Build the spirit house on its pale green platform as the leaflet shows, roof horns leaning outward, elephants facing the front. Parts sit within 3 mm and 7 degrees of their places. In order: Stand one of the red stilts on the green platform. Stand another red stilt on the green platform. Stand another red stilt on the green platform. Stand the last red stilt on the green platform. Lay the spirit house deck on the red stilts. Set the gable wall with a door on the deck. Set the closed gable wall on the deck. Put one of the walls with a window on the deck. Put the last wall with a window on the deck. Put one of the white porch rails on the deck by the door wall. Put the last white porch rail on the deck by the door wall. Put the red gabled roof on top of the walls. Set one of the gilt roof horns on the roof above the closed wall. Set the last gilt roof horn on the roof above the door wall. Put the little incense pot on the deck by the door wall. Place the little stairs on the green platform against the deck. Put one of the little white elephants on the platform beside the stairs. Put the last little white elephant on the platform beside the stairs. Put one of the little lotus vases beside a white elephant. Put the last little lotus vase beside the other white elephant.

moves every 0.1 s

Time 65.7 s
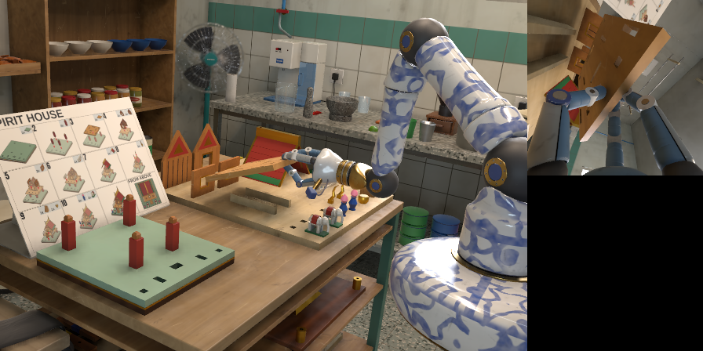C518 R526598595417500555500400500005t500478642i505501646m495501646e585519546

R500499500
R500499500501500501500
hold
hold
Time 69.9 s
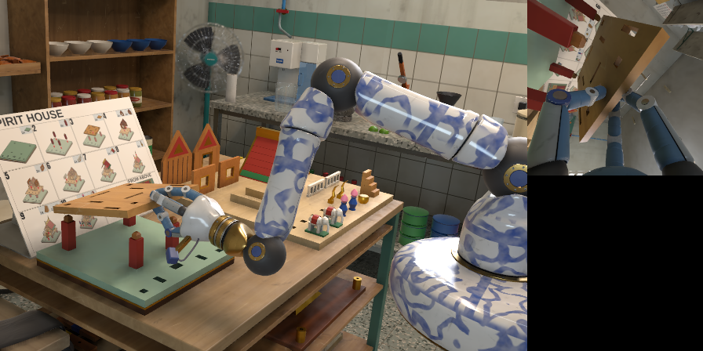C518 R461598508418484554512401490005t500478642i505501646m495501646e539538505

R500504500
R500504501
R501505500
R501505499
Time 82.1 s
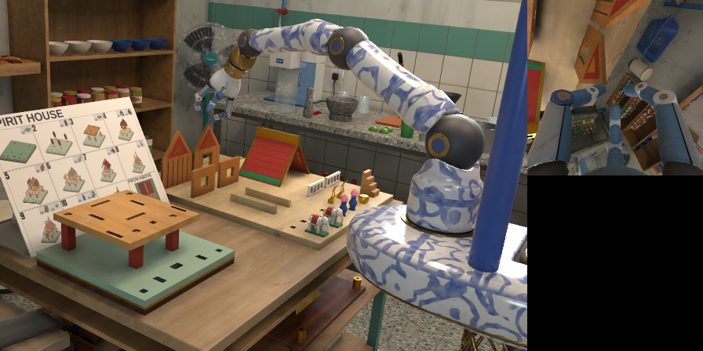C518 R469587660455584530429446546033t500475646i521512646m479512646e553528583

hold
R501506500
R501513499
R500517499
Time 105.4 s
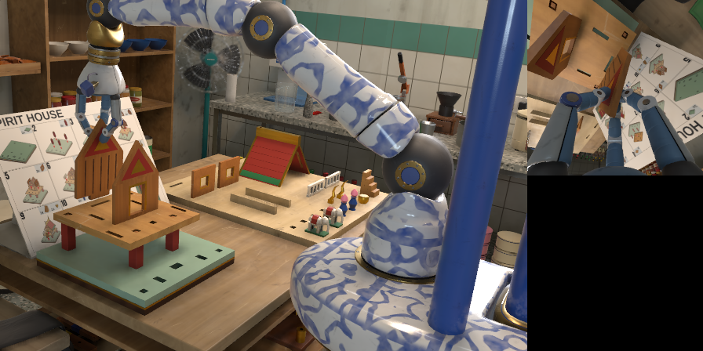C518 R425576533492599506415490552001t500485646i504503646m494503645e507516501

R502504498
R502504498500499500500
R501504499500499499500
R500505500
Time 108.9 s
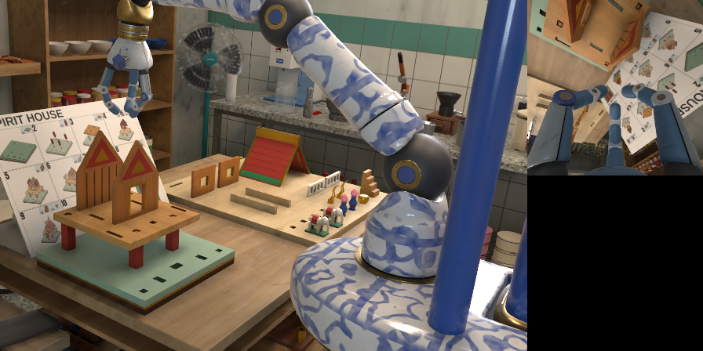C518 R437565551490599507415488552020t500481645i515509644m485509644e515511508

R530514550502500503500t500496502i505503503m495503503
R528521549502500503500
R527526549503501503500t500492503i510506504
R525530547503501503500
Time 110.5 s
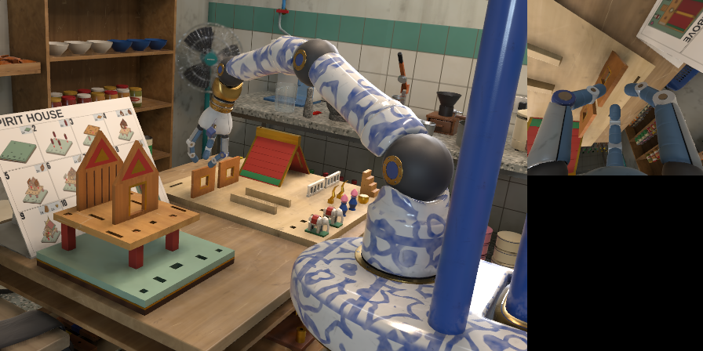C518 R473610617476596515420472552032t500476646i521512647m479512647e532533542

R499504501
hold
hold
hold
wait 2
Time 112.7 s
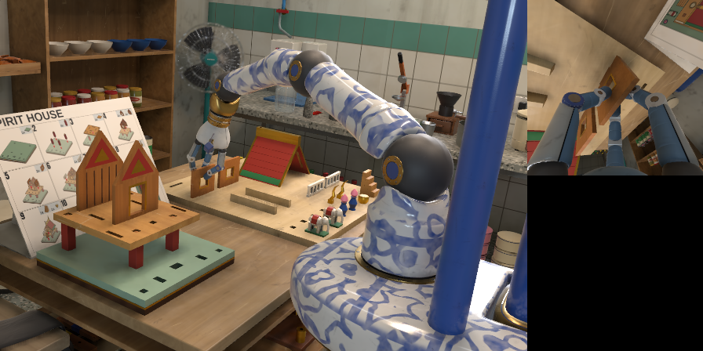C518 R472619618477596516419472552013t500485647i512508647m487508647e531538543

Ri495496499m506497499
Ri494496499m506496499
Ri494496499m506496499
hold
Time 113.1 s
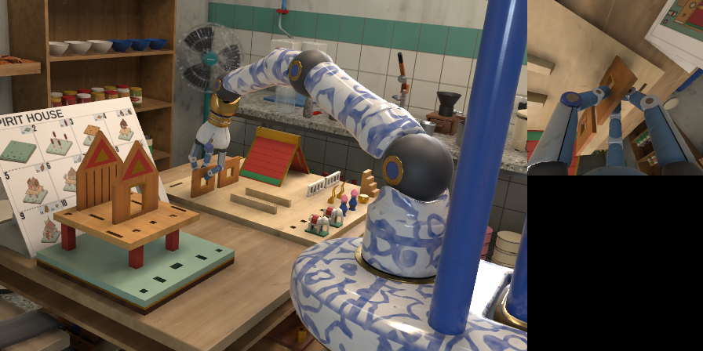C518 R472619618477596516419472552007t500483647i507505647m492505647e531538543

Rt500507497i493495495m507495495
Rt500519490i480487484m520488484
Rt500529482i469481470m531482470
Rt500530480i467480467m533481467
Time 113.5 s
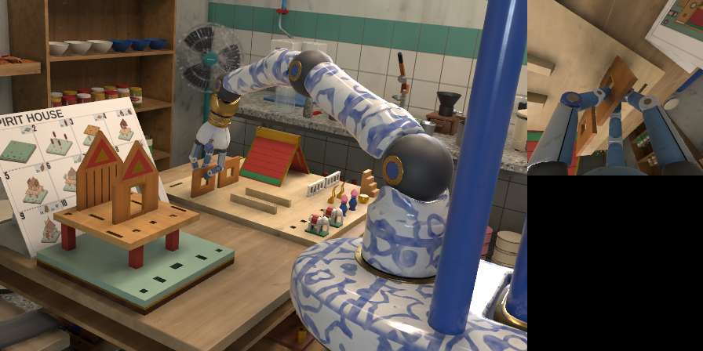C518 R472619618477596516419472552002t500485646i505504646m495504645e531538543

Rm532481468
R499499500
Rt500528482
hold
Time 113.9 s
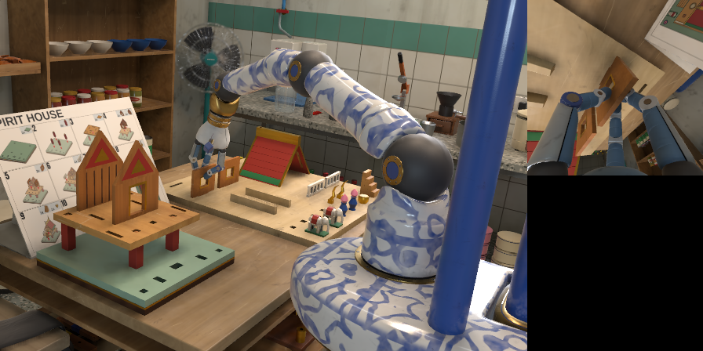C518 R472619618477596516419472552001t500486645i505504646m495504645e531538543

R500498500
R500493500
R500487500
R500484500
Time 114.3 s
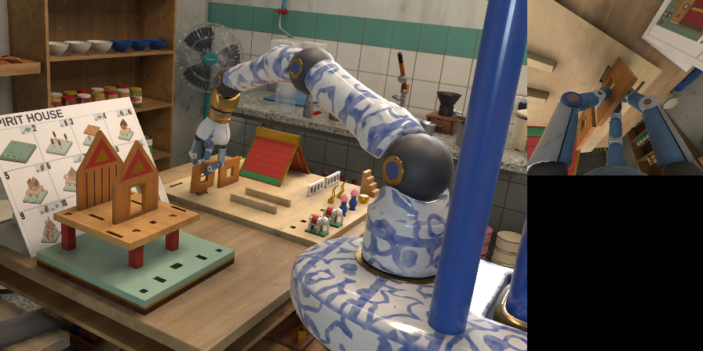C518 R472615618477596516419472552001t500486645i505504646m495504645e531537542

R499482498500499500500
R496476489500496499500i468481468m531481469
R493468478501493498500
R491462467502489497500
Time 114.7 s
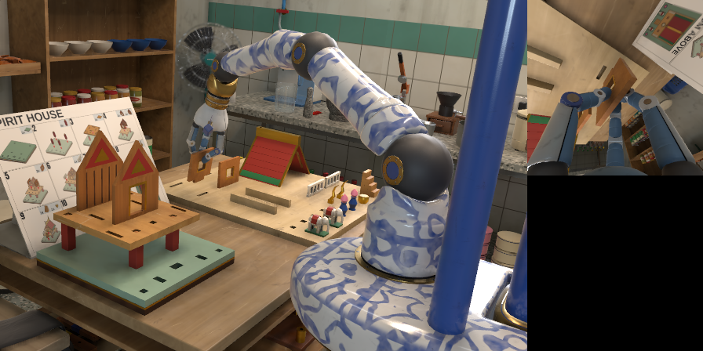C518 R470605612478596515415473546001t500486645i505504645m495504645e531529539

R489459461502487496500
R487459458501486495500
R486459455501485495500
R486462454501484495500
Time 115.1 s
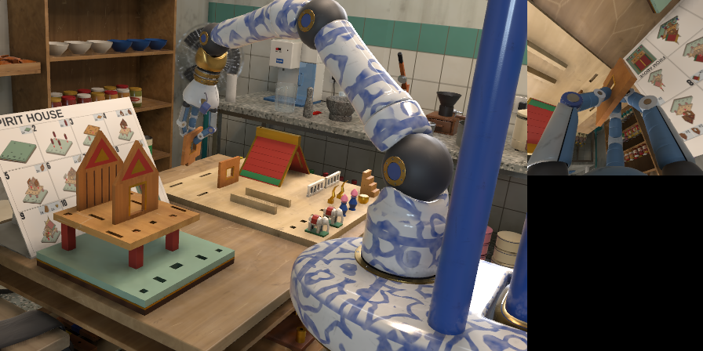C518 R465588594480597514406477527001t500486646i505504645m495504645e532513528

R485463453501483495500
R484465452501482494500
R483466451501482494500
R483467450500481494500
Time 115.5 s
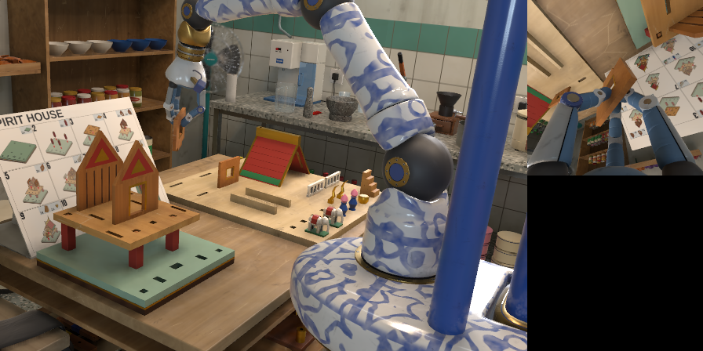C518 R459573574485598512401484502001t500486645i505504645m495504645e532503517

R482469450500481494500
R481471450500481495500
R480472449501480495500
R480474449500480495500
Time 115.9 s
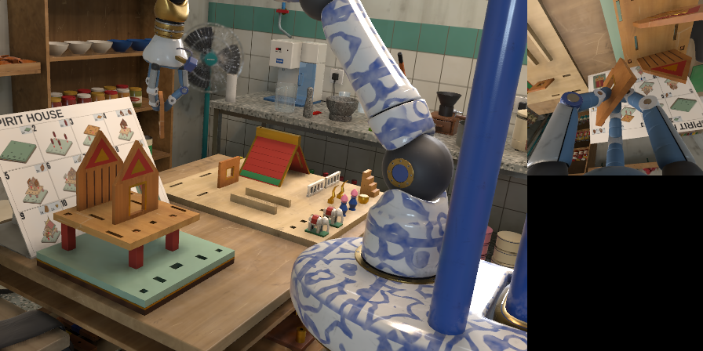C518 R451561552489599510404492474001t500486645i505504645m495504645e530499509

R479476449500480495500
R478479448500480495500
R476481446499479495500
R474487448499479495500
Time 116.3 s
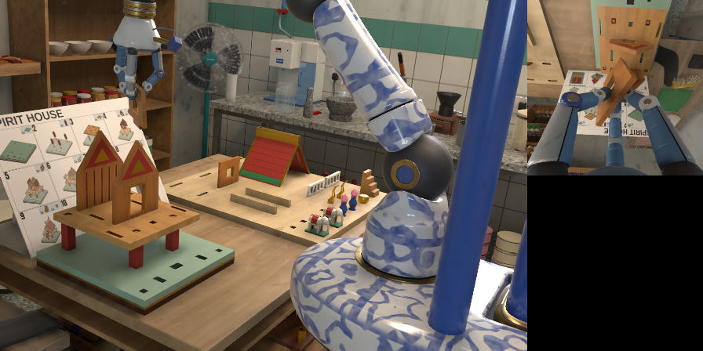C518 R442553530494600507415498447001t500486645i505504645m495504645e524500502

R474493451499480495500
R474502457499482496500
R476511464499483497500
R479522473499485497500
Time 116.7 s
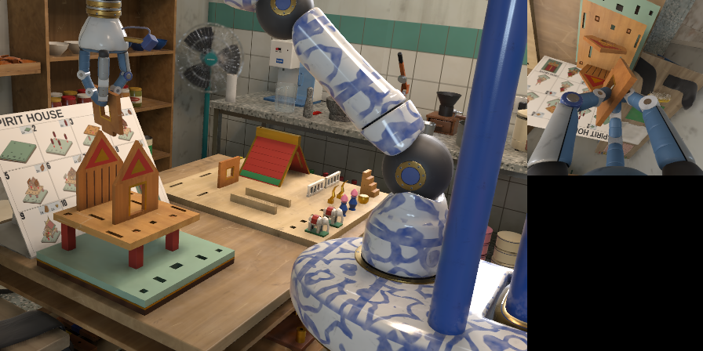C518 R432555513498600505432502426001t500486645i505504645m495504645e513507496

R482532480498486497500
R486543487498488498500
R489552492499490499500
R493556496500493499500e496510509
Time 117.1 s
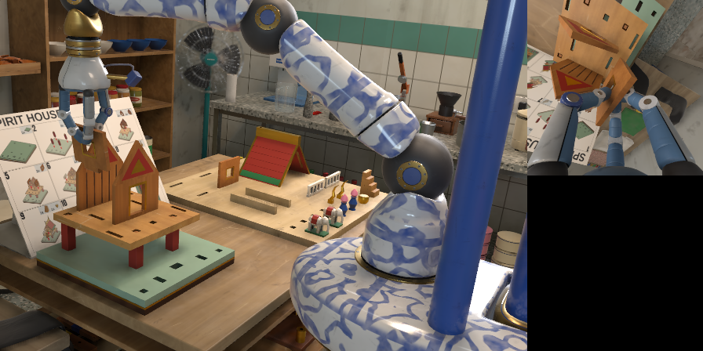C518 R426574508501600503445503416001t500486645i505504645m495504645e507514495

R496556498
R498545500
R500531500
R500517500
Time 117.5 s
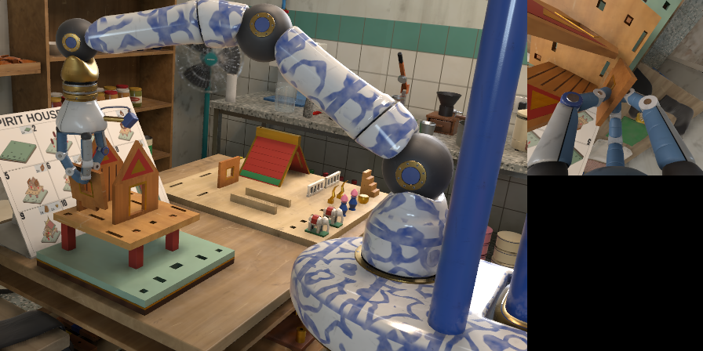C518 R426591507501600503447504415001t500486646i505504645m495504645e505517498

R500509501
hold
hold
hold
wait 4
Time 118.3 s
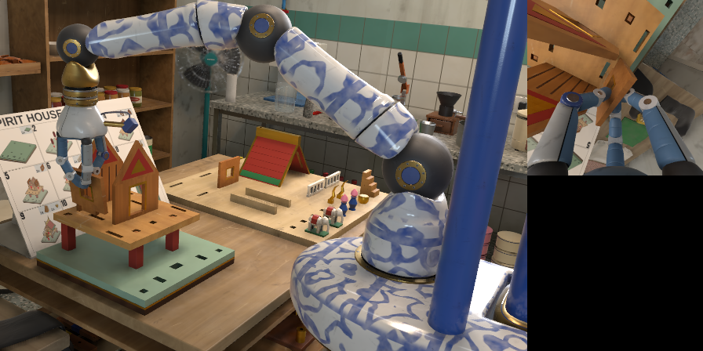C518 R426592507501600503447503416001t500486646i505504645m495504645e505518499

R501500501498500501500
R502501502495499502500
R503502503495499503500
R503502504
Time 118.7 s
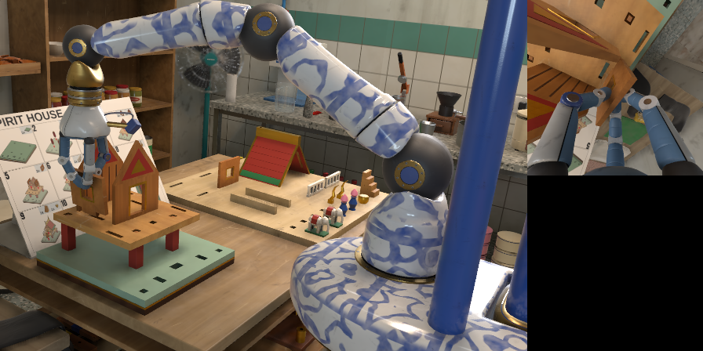C518 R426593508499600498447498415001t500486646i505504645m495504645e507517501

R503501504499500501500
R503501504499500500500
R503501505
R503501505
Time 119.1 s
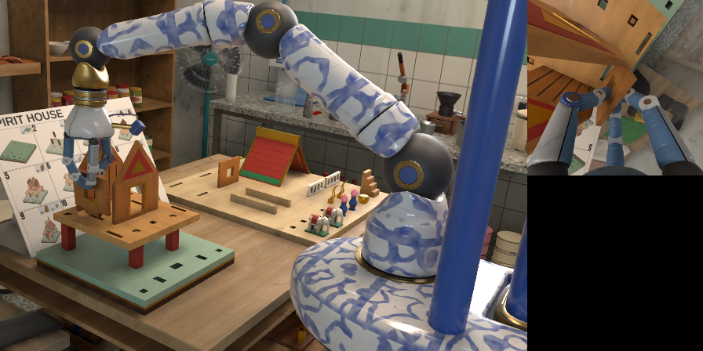C518 R427594510498600497447497415001t500486646i505504645m495504645e508516503

R503501504499500501500
R503501504
R503502505498500501500
R503502505496500503500
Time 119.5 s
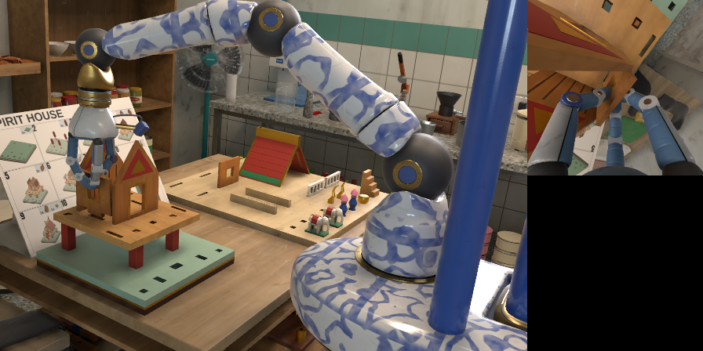C518 R428594512497600495447495415001t500486646i505504645m495504645e509515505

R503503504495500503500
R503503503496500503500
R501505501497500502500
R501505501
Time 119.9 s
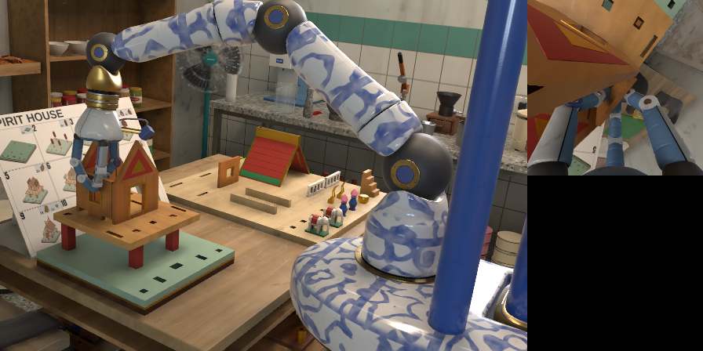C518 R429596513493599490448488416001t500486646i505504645m495504645e512515508

R500505501
R500505500
R500504500
hold
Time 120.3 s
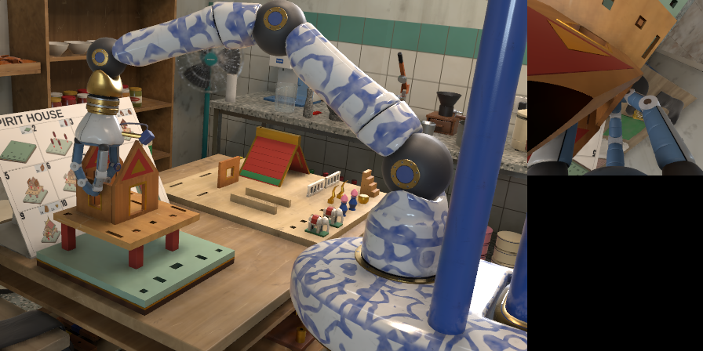C518 R429598513493599489448487416001t500486646i505504645m495504645e511515509

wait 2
Rt500515492i482489487m518489487
R500499500t500499500i499500500m501500500
Ri501500500m499500500
R500499500t500499500i501501500m499501500
Rt500499499i501501499m499501499
